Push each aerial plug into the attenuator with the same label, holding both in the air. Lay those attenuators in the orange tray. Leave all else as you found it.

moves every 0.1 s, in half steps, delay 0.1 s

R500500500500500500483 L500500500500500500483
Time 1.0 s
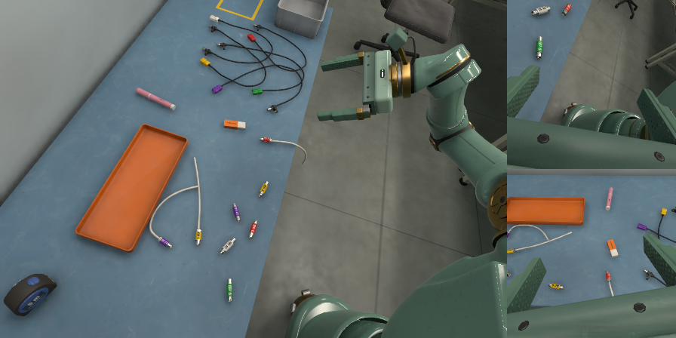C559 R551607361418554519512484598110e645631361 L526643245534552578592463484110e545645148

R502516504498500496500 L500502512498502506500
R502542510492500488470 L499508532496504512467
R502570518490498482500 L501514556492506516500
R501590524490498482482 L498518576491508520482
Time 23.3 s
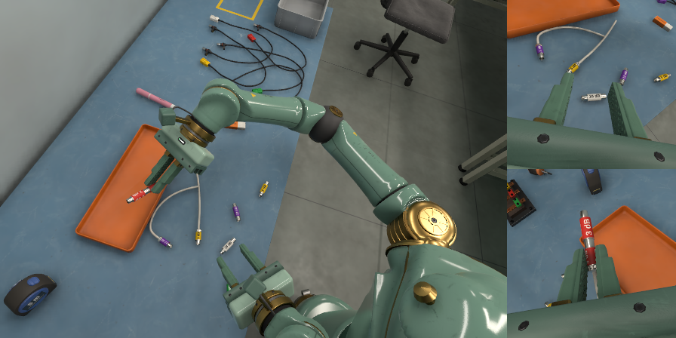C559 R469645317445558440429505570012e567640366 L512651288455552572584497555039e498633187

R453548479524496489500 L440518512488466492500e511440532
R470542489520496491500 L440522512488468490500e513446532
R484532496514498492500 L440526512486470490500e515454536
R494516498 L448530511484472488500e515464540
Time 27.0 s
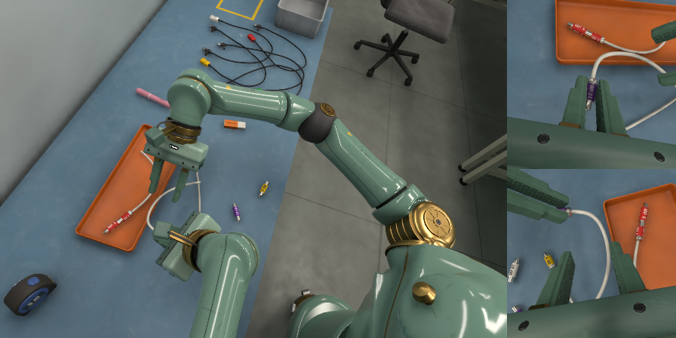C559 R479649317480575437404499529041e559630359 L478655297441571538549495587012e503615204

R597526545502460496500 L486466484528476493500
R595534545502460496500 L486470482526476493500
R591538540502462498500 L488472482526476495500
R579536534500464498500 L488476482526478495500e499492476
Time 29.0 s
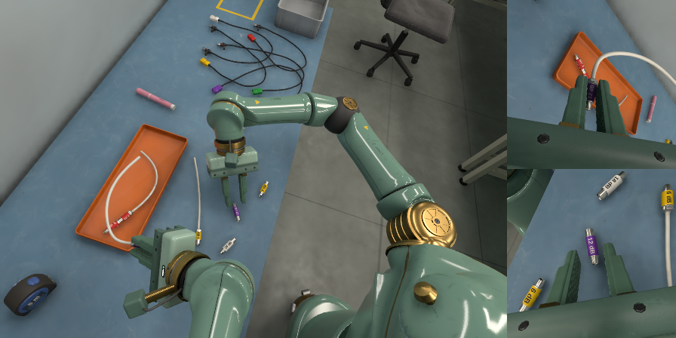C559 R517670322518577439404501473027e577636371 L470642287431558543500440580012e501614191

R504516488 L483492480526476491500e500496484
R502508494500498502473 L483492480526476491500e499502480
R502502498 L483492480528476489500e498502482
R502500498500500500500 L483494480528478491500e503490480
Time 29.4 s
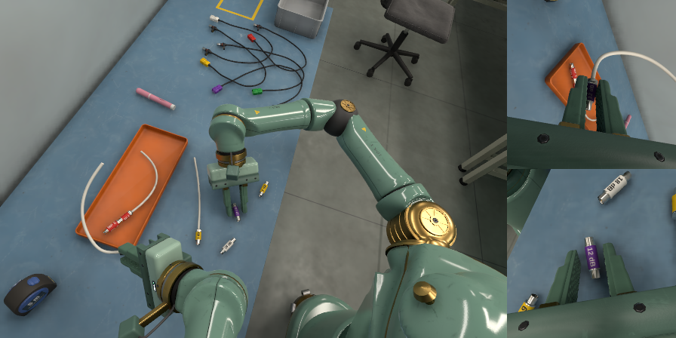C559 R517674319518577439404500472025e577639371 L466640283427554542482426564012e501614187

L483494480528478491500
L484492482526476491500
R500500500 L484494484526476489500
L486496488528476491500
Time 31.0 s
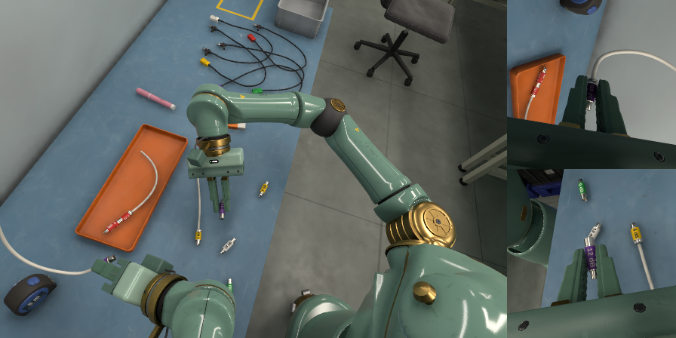C559 R507653312519570431403526500012e565632364 L459639277420548536452413511012e500618185

R469470477497528478500
R469470477499528478500
R469472477499526476500
R467472477497526476500
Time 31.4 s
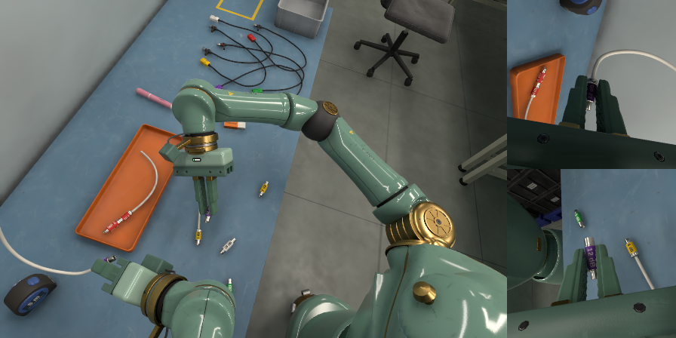C559 R500647307517565426412544518012e559630360 L459639277420548536452413511012e500618185

R467474477497528478500
R467476475499528478500
R467478475499528476500
R467480475497528476500
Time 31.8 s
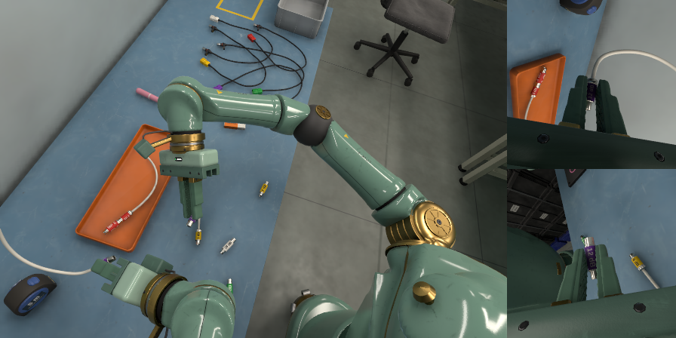C559 R492641302514561422426559533012e553628354 L459639277420548536452413511012e500618184

R469480477497526478500
R469480477497526478500
R469482475499528476500
R471484475499528476500
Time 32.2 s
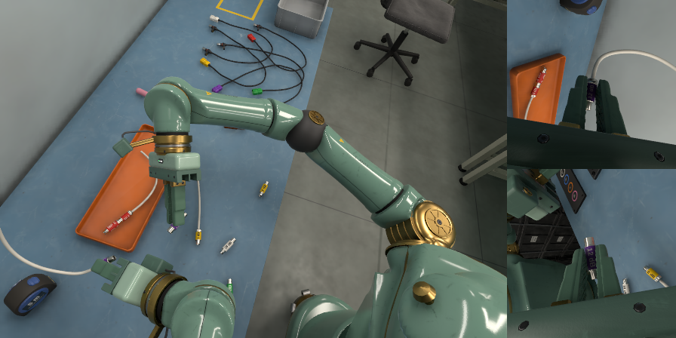C559 R484637297508556418449574545012e548627347 L459639277420548536452413511012e500618185

R471484477497528478500
R473486477497526478500
R475488477499526476500
R477490477499528476500
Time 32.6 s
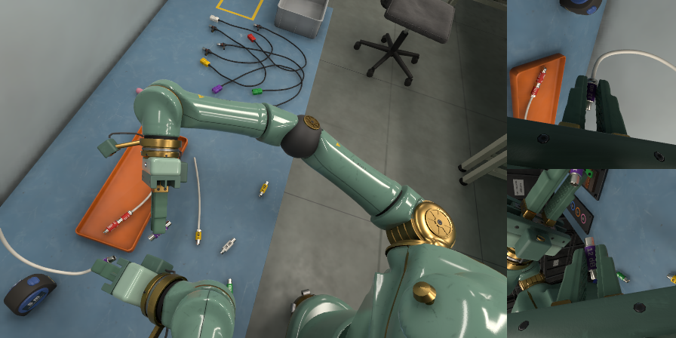C559 R477634292502553416474582551012e545626343 L459639277420548536452413511012e500618184

R479490479497528476500
R481492479497526476500
R485492480499526478500
R488494484499524480500
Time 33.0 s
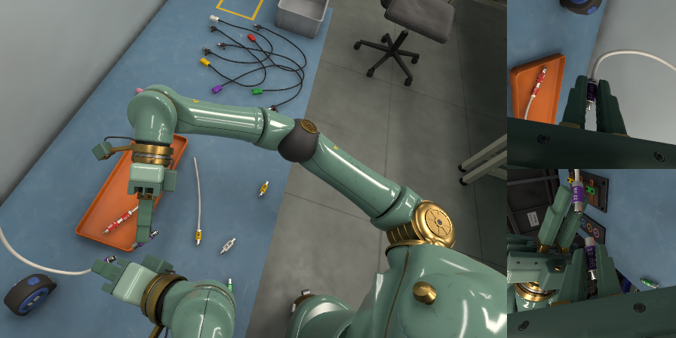C559 R472632287495552415500585552012e544626341 L459639277420548536452413511012e500618184

R492496490498518484500
R494498492498514490500
R498498494498508494500
hold
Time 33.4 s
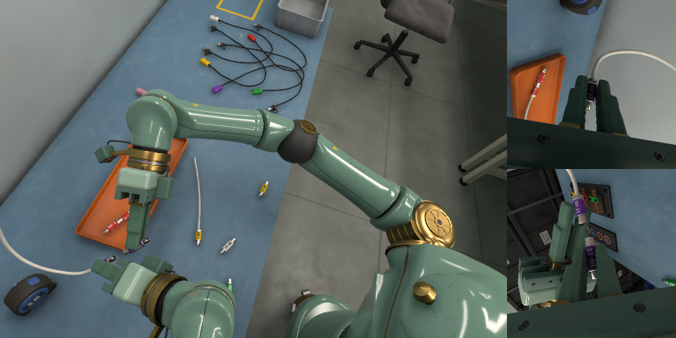C559 R471632285490552415515585551012e544627342 L459639277420548536452413511012e500618184

hold
L510500500500502498500
L518500500502502498500
L518498500502502498500
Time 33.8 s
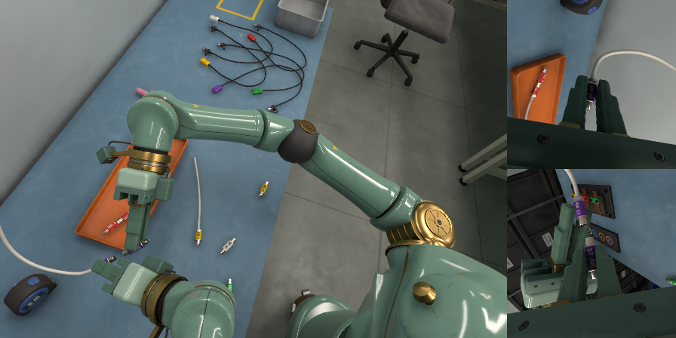C559 R470632285490552415517585550012e544627342 L460639277421549537452413511012e500618184

L514496502502504498500
L508496502
hold
hold
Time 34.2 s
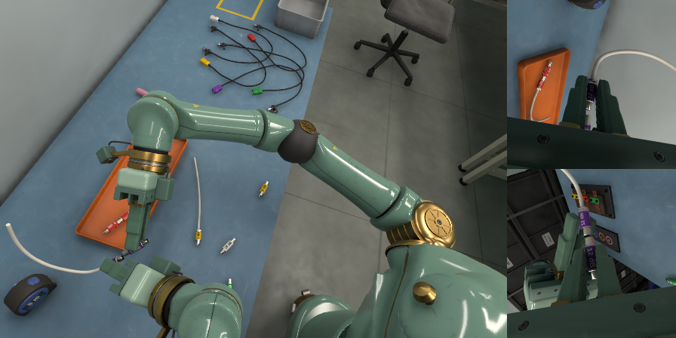C559 R471632285490552415517585550012e544627342 L462639277422549539451414511012e500618184

L506498502
L508496502500498500500
L508496502498496500500
L506496502
L502496504
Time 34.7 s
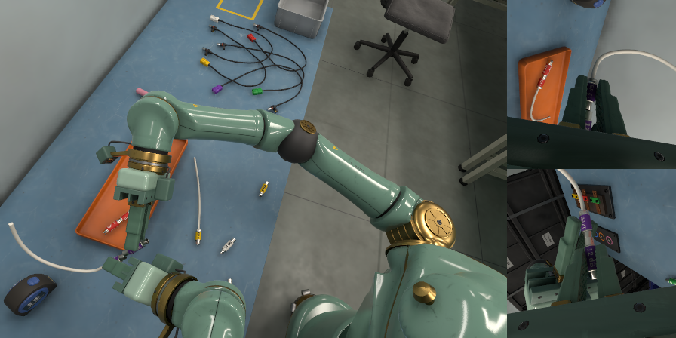C559 R471632285490552415517585550012e544627342 L463638278422550538450414511012e500617185

L500496506
R500498498 L502494508
L502494508
hold
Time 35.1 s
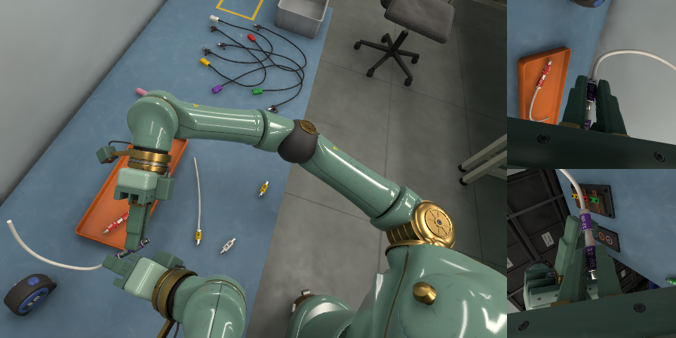C559 R471632285490552415517585550012e544627342 L463638279422550537450414511011e500617186

hold
hold
hold
L510494504
L516492504
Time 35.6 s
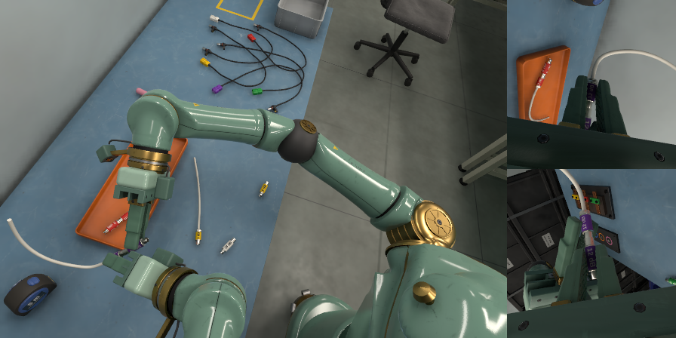C559 R470632285490552415517585550012e544627342 L463638279422550537450414511011e500617187

L520488509
L522488511e506482508
L522488513e506482508
L522488511e502494504
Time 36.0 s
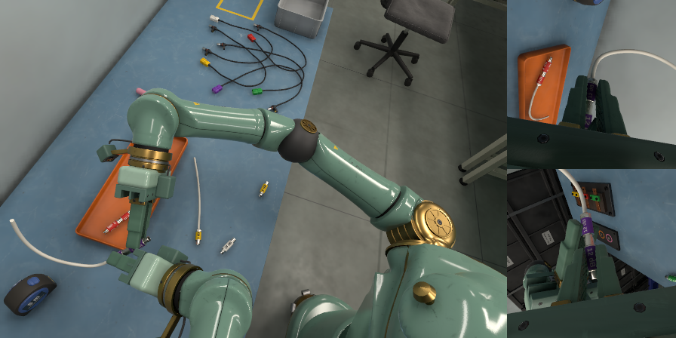C559 R471631285491552415517585550012e544626342 L465637280421550535450414510011e501614188

L518490508e500500502
hold
L506496504
L498500498
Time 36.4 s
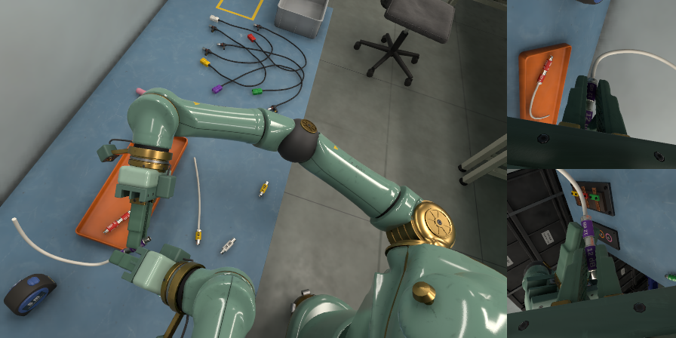C559 R471631285491552415517585550012e544626342 L466636280421550535450414511011e501614189

L494502496
L492502496
hold
L496500496
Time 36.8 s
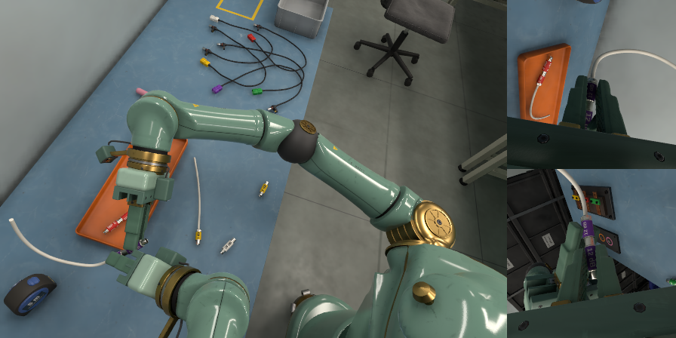C559 R470632285489552415517585550012e544627342 L464637280422550537450414511011e500615187

hold
L498500498
L498500498500498500518
hold
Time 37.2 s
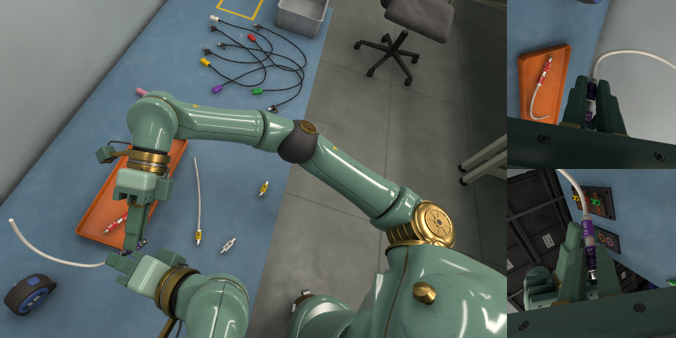C559 R470632285489552415517585550012e544627342 L464637280422550538450414511011e500616187

hold
hold
R502498502502500502500 L506498498
R502502512510500506500 L530496497500502500500
R501508524516500512500 L552492495498506502500
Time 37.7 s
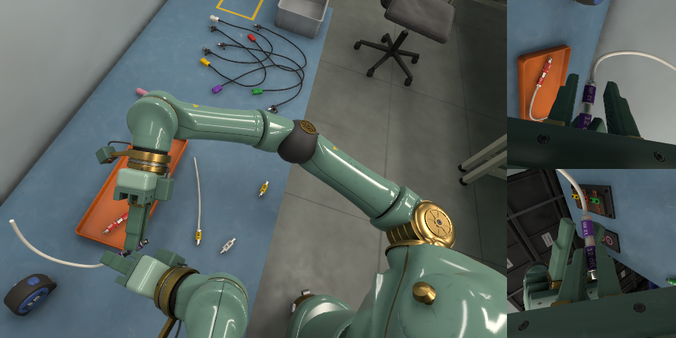C559 R470632285490552415516585550012e544627342 L464638279422550537450414511029e500616187

R503512540524500517500 L554494501492516508500
R503516556527500521500 L546498509486526512500
R500518570529500521500 L536502515482530512500
R502520578529500521500 L530502515482532512510e502494490
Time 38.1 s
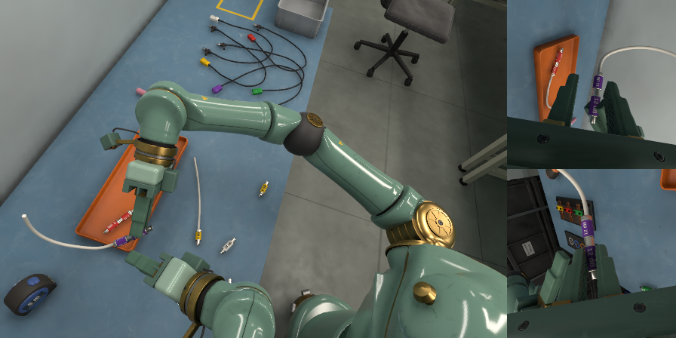C559 R470635293482564425507577563012e547624346 L474637280424548543456413521029e501614185

R502522586529500521500 L528502515484532512500
R502522592529500521500 L528502517486532514500
R501524596529500521500 L530504519486532514500
R503526598529500521500 L530504519486530514500
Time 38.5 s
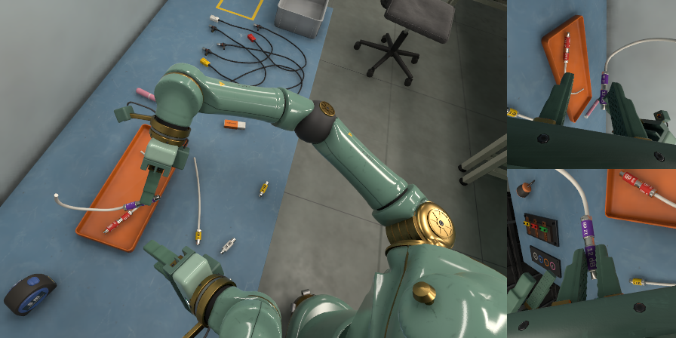C559 R471640312471575440496561579012e554622354 L480638283431548554472413541039e501613183

R503526598529500521500 L529504521486530514500
R501526598529502521500 L529506521486532514500
R502528594529502521500e543504533 L529508521486532514500
R502530588529500521500 L529506523486532516500
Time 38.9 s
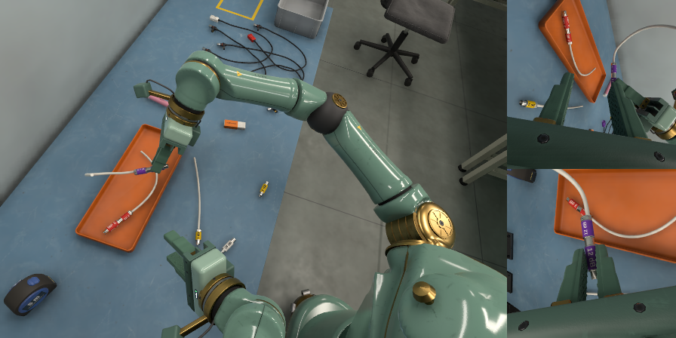C559 R471646333459581458489541591012e562623361 L487639288440548564492417555039e501614182

R502530582529500521500 L531506525486532516500e502494504
R500532576529500521500 L531508525488530514500
R500530564527500521500 L529508523488530514500
R501530550524500519500 L527510521490528514500
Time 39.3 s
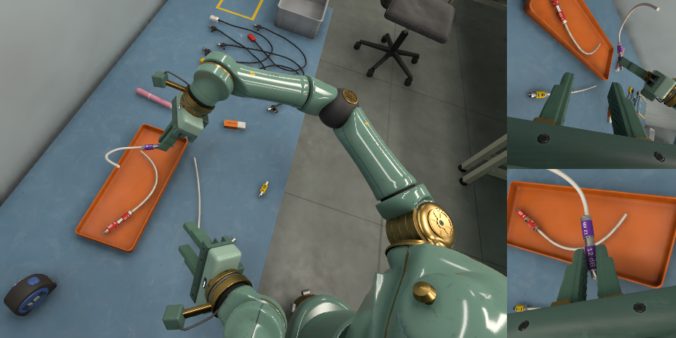C559 R471653352446581477484517597012e571626367 L493641293450548572516423562039e501614183

R499522532520500515500 L522506517492522510500
R502514518514500510500 L518504510494516508500
R502506508 L510500504
R502500502502500502500
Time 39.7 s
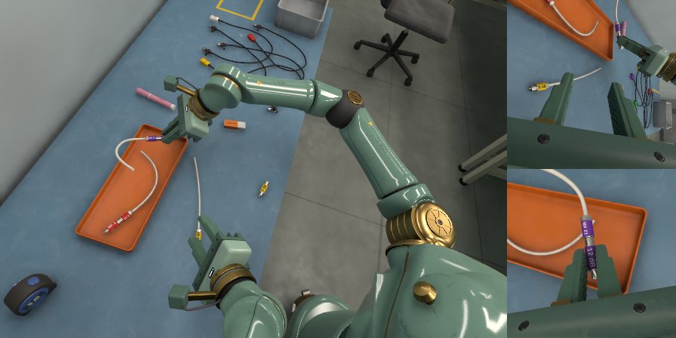C559 R471659360437577489483501599012e576629371 L498643297459550576532430563039e501614185

hold
hold
hold
R498518502 L506500504498510504500
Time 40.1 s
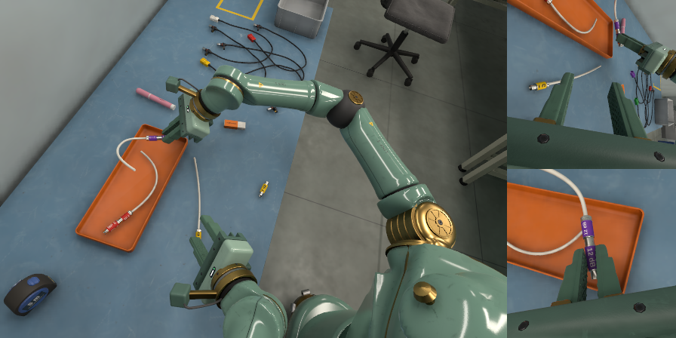C559 R471659360437577490483500599012e576630371 L498643297459550577533430563039e501614185

R494536504 L510502508496520510500
R492544506 L514504510494526514500e500500496
R494540504500502500500 L518504512494530518500e502494498
R496534502 L522504517494532518500
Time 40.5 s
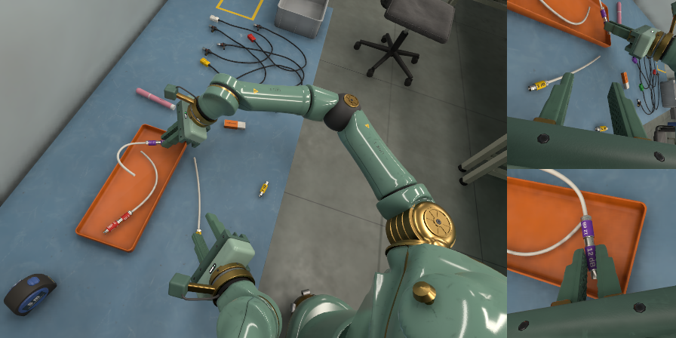C559 R469668361437577490484500599012e575634371 L501644299469550581551437558039e501614184

R498530502 L524506519494532518500
R500520502 L525508521494532518500
R502510500500500500510 L527508521494532518500
L529508521494534518500
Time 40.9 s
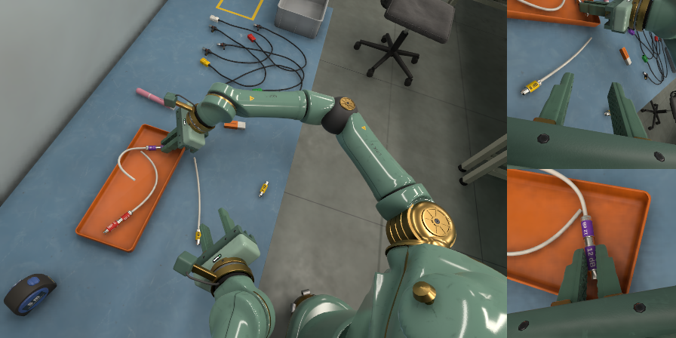C559 R469673362437577490484500599012e575636371 L505646303481550584569446548039e501614185

L531508523494534516500e505486520
L531510525494532516500e507482524
L533512525494532518500
L533514525494532518500
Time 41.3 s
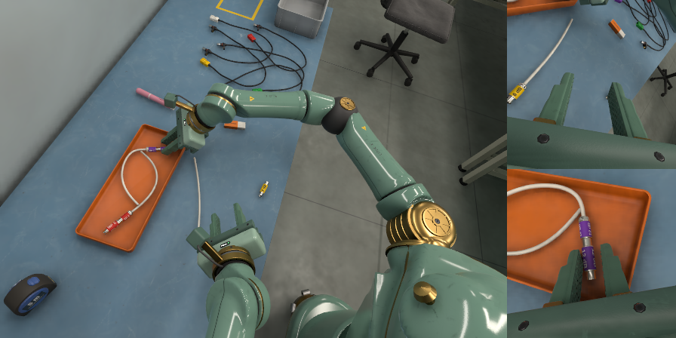C559 R469673362437577490484500599022e575636371 L512648309495553585585458531039e502611190

R502496498 L531514525494532518500
R512476490500498500500 L531514525494532518500
R524454483500496500500 L533516525492532518500
R529450475498484502500 L533516523492532518500
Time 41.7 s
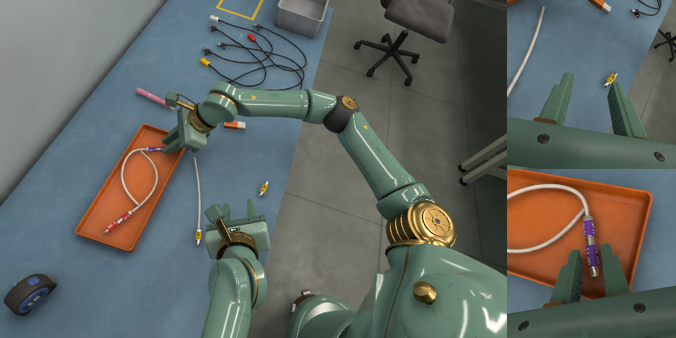C559 R470669360437577490483500599022e576635371 L518652314508558581595471511039e503611197

R525460469496470502500 L531516523494534518500
R521470465496464502500 L527520525494534518500
R519478464496464502518 L527520523494532518500
R519482466496464502500 L527520521494532518500
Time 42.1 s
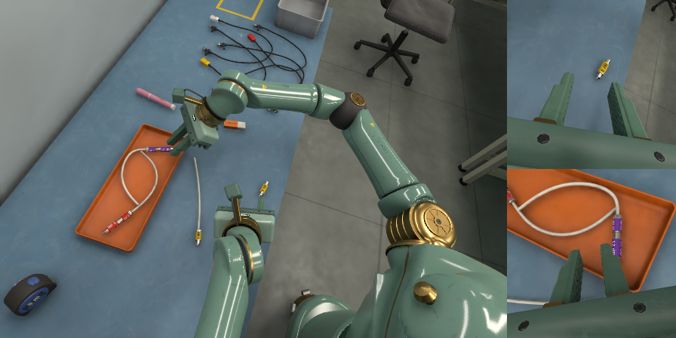C559 R475662353439575475463501593022e579633372 L525656319519564574598484488039e503616205

R519486466498464502500 L525520521494532518500
R519490464498468502500 L522522519494530518500
R517490468496470502500 L518520514496528516500
R513492474496476500500 L514516510496522512500
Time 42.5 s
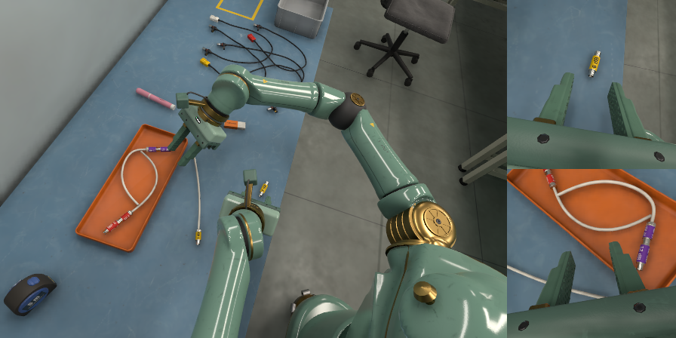C559 R479659346447573457439502579040e579633372 L530661324528571565593497463039e506620216

R508496482498484500500 L510512506498516508500
R506496490500492500500 L506506502
L502500500500502502500
R500498498
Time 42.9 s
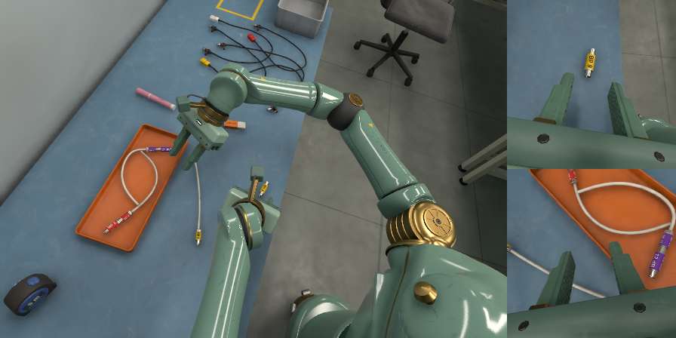C559 R480658343451573453433502574040e578633372 L531663325530573562590499457039e507621219

hold
L502502502500500500494
R502498500 L509514520
L517528538500500500494
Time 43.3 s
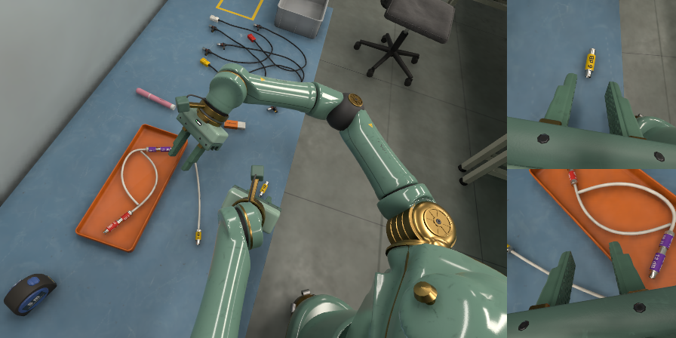C559 R480658343451573453433503574040e578633372 L531664326530573562590500457033e507621219

L521538545500498502500
L519540541500498502500
L515534528
L510526518
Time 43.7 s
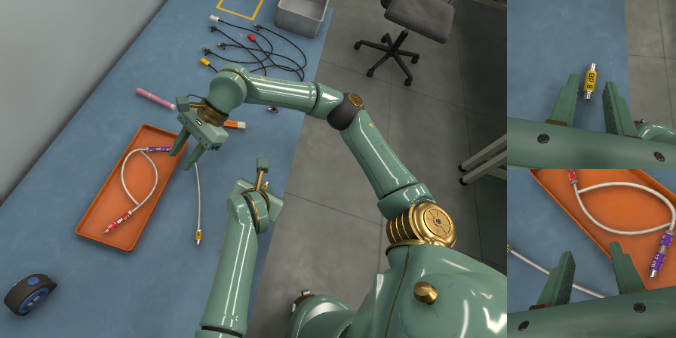C559 R480658343451573453433503574040e578633372 L535672335529573561590500457027e512626228

L504516510
L504510504
hold
hold
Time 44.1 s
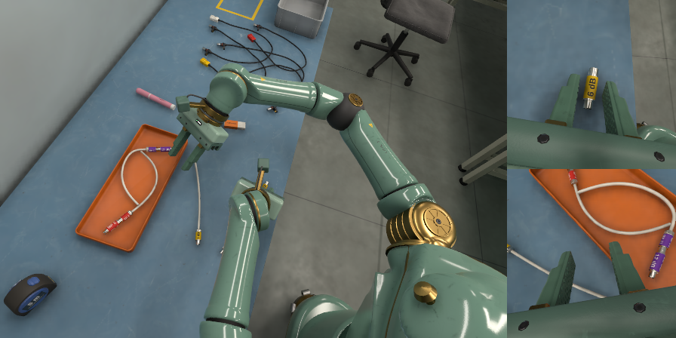C559 R480658343451573453433503574040e578633372 L536675337529573562590500457027e513629231

hold
L500498498500500500473
hold
L502498500
hold
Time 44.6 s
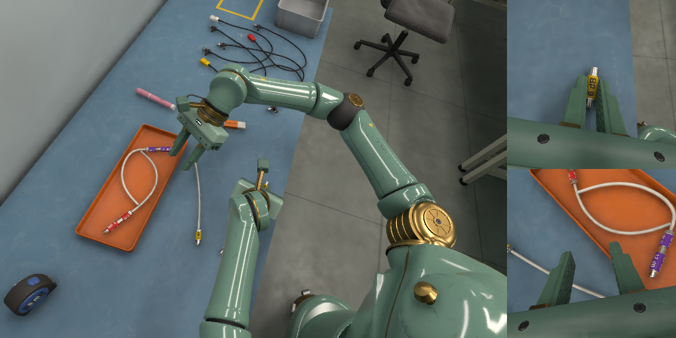C559 R480658343451573453433503574040e578633372 L536675337529573562590500457011e513629231

R504498496500494502500
R506498490498486502500
R510498482498478502500
R515498472498470502500
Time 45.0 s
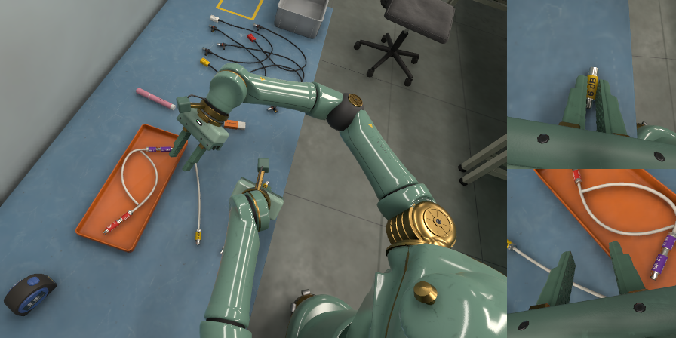C559 R481658342453573450429502571040e578633372 L536675337529573562590500457011e513629231

R519498466498468502500 L496486494
R521496463496466502500 L488462488
R525496459496466502500 L479442477500498500500
R525498455498466500500 L465432465498496498500
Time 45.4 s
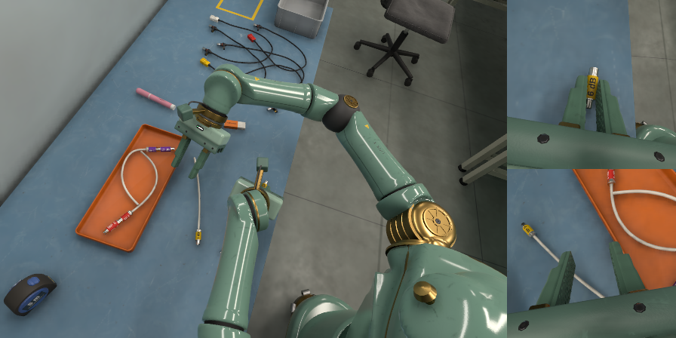C559 R484658336464571439415502552040e575634370 L535672336529573562590500457011e513627229

R525500453498466500500 L453432455498494498500
R525500455496466502500 L445440447498494498500
R527504457496466502500 L441448444498494498500
R525506457498468502500 L438456440496492498500
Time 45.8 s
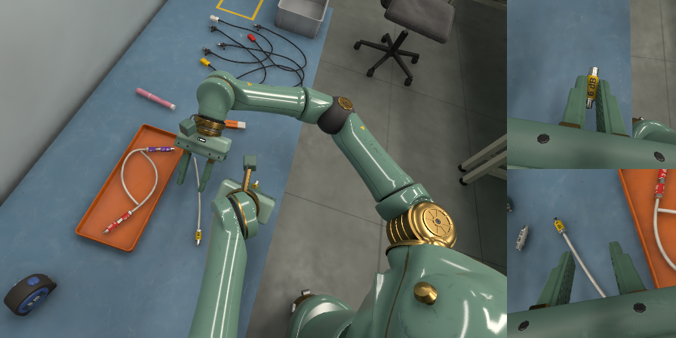C559 R490658325482569430403502526040e570634368 L524657325527574562592498462011e507618217

R523510459498468502500 L434462438496492498500
R519512464498470502500 L434470436496492498500
R515512474498476500500 L432476436496492498500
R510510482498482500500 L430478436498492498500
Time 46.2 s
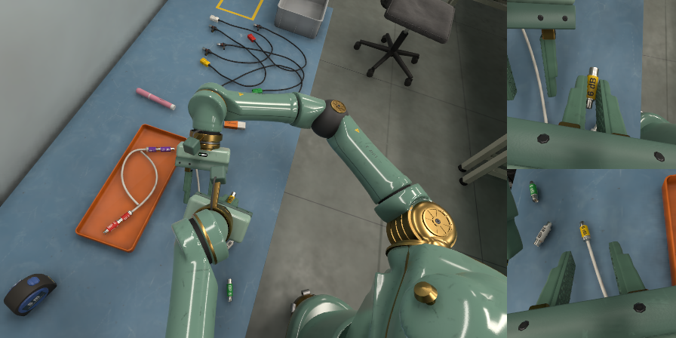C559 R494661317496568427400500506040e567635366 L511650314524574562594497467011e504615207

R506506490498488500500 L432482438498492498500
L437488444496492498500
L447492455496492498500
R502498500 L461494467496490498500
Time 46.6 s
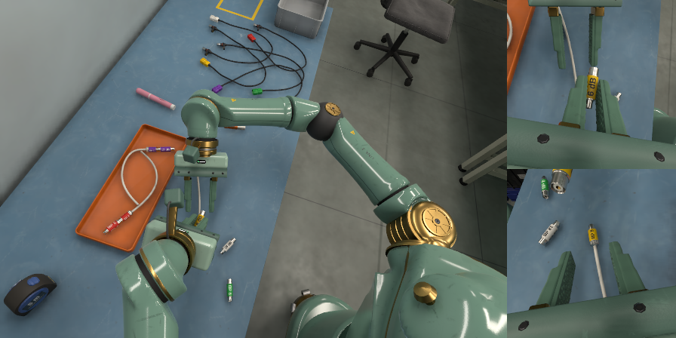C559 R495662315503567426400500496040e565635364 L496646301522575562596494473011e502615197

L477498479
L490498490
hold
L502498500
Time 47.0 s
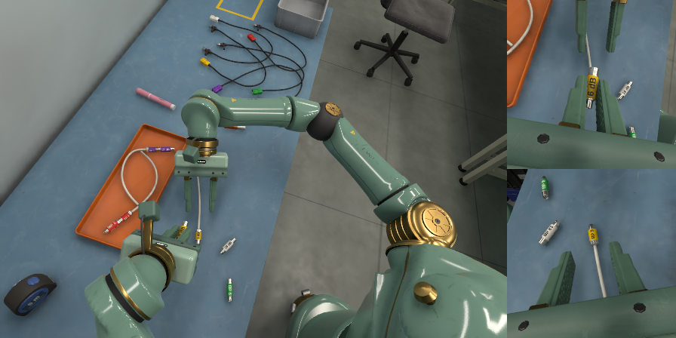C559 R495662315503567426400500496040e565635364 L490646296520576562597493477011e501614193

hold
R502506488500500500494 L492500500500496498500
R503518468 L474504495498492498500
R501528454500500502494e496512498 L466510495498492498500
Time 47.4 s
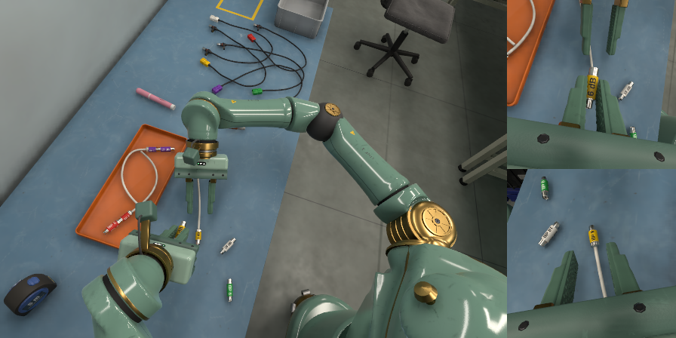C559 R495663313503567426400500496034e565636364 L488646296519576562597492479011e501615193

R501534454 L472514497500492500500
R503532462 L484512500
R503528472 L494504500
R500520482
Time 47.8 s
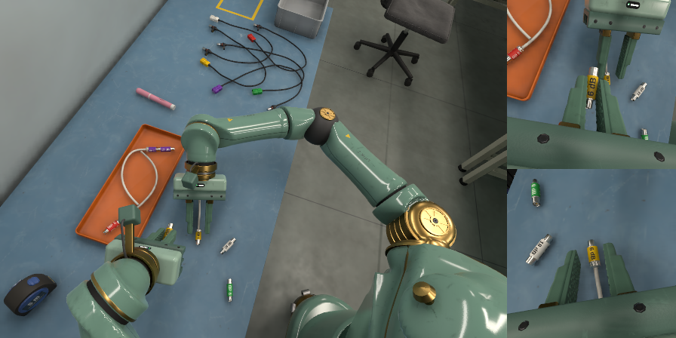C559 R495671304503567426400500496028e564639364 L483649295517576562598491484011e501616194

R502512492
R502506498
hold
hold
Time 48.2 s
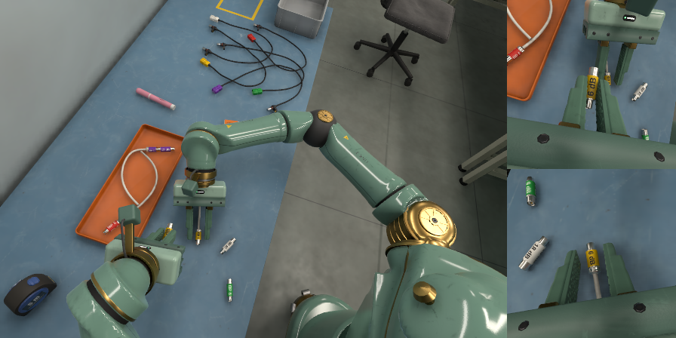C559 R495674302503567426400500496028e563641363 L483649295517576562598492484011e501616194

R502498498500500500473
hold
R500498500
hold
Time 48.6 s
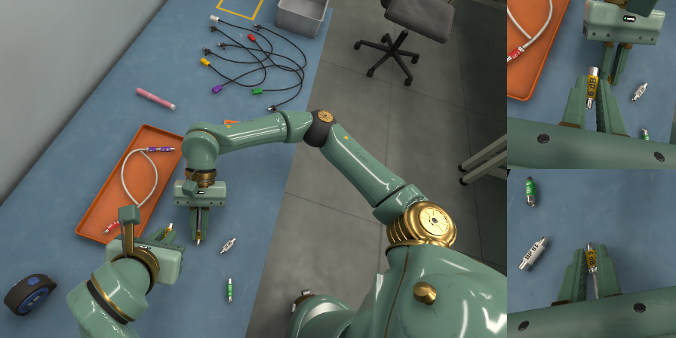C559 R495673302503567426400500496012e563641363 L483648295517576562598492484011e501616194

R502496500
R502486500
R502472500
R500452498
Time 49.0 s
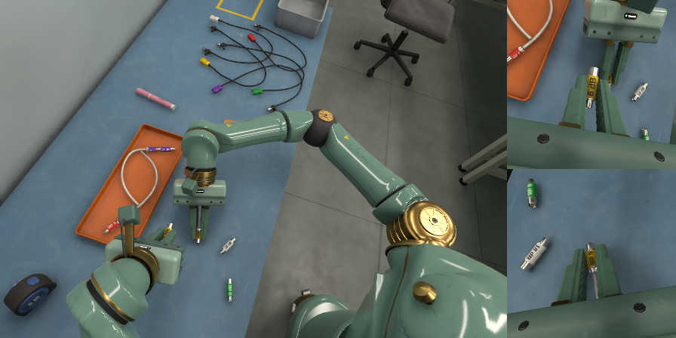C559 R495671303503567426400500496012e563640363 L483649295517576562598492484011e501616194

R500436500
R496436502500502500500
R490444506500504500500
R478442513498510502500
